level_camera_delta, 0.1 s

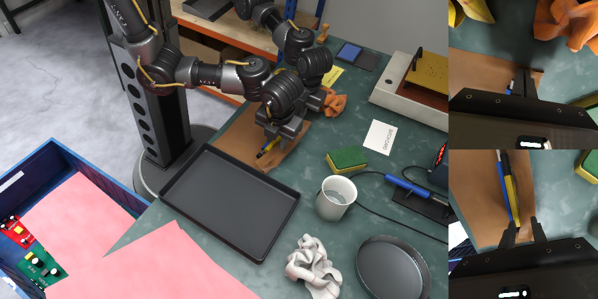R 144 672 549, 9 98 15, 82 0 -57, 31. L 235 723 687, 0 100 0, 82 0 -57, 2. Base. Camera 741, 0 79 61, 100 0 0

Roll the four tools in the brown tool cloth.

R500500500 L502486498500500500501 B500500500
